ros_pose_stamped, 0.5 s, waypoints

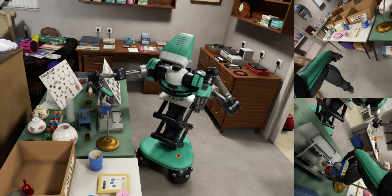R 642 -250 900, 34 14 -93, -68 72 -14, 32, tips 16 15 124, 15 79 126, 7 45 63, -10 43 56, -22 41 51. L 483 324 1048, 1 0 -100, -100 -1 -1, 96, tips 15 12 123, 21 -106 124, 4 -106 125, -13 -107 122, -28 -104 102. Base. Camera 1691 652 1701, -77 -44 -46, -53 85 8
right_pose: {position: {x: 0.6417, y: -0.2497, z: 0.9002}, orientation: {x: -0.376, y: 0.907, z: 0.002, w: 0.188}}
right_gripper: {position: 0.0319}
right_thumb: {thumb_x: 0.0158, thumb_y: 0.0150, thumb_z: 0.1244}
right_index: {index_x: 0.0154, index_y: 0.0786, index_z: 0.1255}
right_middle: {middle_x: 0.0067, middle_y: 0.0453, middle_z: 0.0625}
right_ring: {ring_x: -0.0100, ring_y: 0.0431, ring_z: 0.0558}
right_little: {little_x: -0.0217, little_y: 0.0414, little_z: 0.0512}
left_pose: {position: {x: 0.4830, y: 0.3241, z: 1.0481}, orientation: {x: -0.710, y: 0.704, z: -0.003, w: 0.001}}
left_gripper: {position: 0.0960}
left_thumb: {thumb_x: 0.0150, thumb_y: 0.0120, thumb_z: 0.1231}
left_index: {index_x: 0.0211, index_y: -0.1057, index_z: 0.1242}
left_middle: {middle_x: 0.0040, middle_y: -0.1062, middle_z: 0.1253}
left_ring: {ring_x: -0.0126, ring_y: -0.1069, ring_z: 0.1215}
left_little: {little_x: -0.0282, little_y: -0.1044, little_z: 0.1022}
base: {forward: 0.0000, left: 0.0000, turn_left: 0.000}

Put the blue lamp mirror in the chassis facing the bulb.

right_pose: {position: {x: 0.6429, y: -0.2501, z: 0.8641}, orientation: {x: -0.376, y: 0.907, z: 0.001, w: 0.188}}
right_gripper: {position: 0.0169}
right_thumb: {thumb_x: 0.0158, thumb_y: 0.0301, thumb_z: 0.1224}
right_index: {index_x: 0.0160, index_y: 0.0639, index_z: 0.1236}
right_middle: {middle_x: 0.0067, middle_y: 0.0453, middle_z: 0.0624}
right_ring: {ring_x: -0.0101, ring_y: 0.0434, ring_z: 0.0556}
right_little: {little_x: -0.0212, little_y: 0.0409, little_z: 0.0515}
left_pose: {position: {x: 0.4832, y: 0.3240, z: 1.0480}, orientation: {x: -0.710, y: 0.704, z: -0.003, w: 0.001}}
